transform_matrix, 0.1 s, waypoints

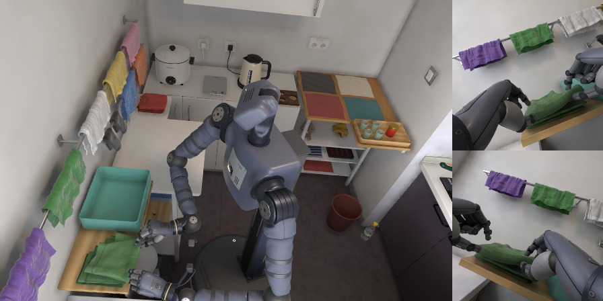R 511 31 154, 84 11 -54, 55 -21 81, 3, tips 15 35 123, 16 61 124, 6 44 67, -10 41 60, -21 40 54. L 554 141 154, 54 -65 -54, -55 21 -81, 9, tips 15 -30 124, 15 -64 125, 7 -43 74, -10 -40 66, -21 -39 60. Base. Camera 527 678 1370, -32 -61 -73, -92 37 9
right matrix: 0.023 0.548 0.836 0.511 0.971 -0.210 0.111 0.031 0.237 0.810 -0.537 0.154; gripper: 0.003; thumb: 0.015 0.035 0.123; index: 0.016 0.061 0.124; middle: 0.006 0.044 0.067; ring: -0.010 0.041 0.060; little: -0.021 0.040 0.054
left matrix: -0.633 -0.551 0.544 0.554 -0.735 0.207 -0.645 0.141 0.243 -0.808 -0.537 0.154; gripper: 0.009; thumb: 0.015 -0.030 0.124; index: 0.015 -0.064 0.125; middle: 0.007 -0.043 0.074; ring: -0.010 -0.040 0.066; little: -0.021 -0.039 0.060
base: 0.000 0.000 0.000

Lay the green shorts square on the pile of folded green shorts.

right matrix: 0.022 0.545 0.838 0.511 0.971 -0.210 0.111 0.031 0.237 0.812 -0.534 0.154; gripper: 0.004; thumb: 0.015 0.034 0.124; index: 0.016 0.062 0.125; middle: 0.006 0.044 0.071; ring: -0.010 0.041 0.063; little: -0.021 0.039 0.057
left matrix: -0.635 -0.544 0.548 0.554 -0.735 0.207 -0.646 0.140 0.238 -0.813 -0.531 0.154; index: 0.016 -0.064 0.125; middle: 0.006 -0.043 0.074
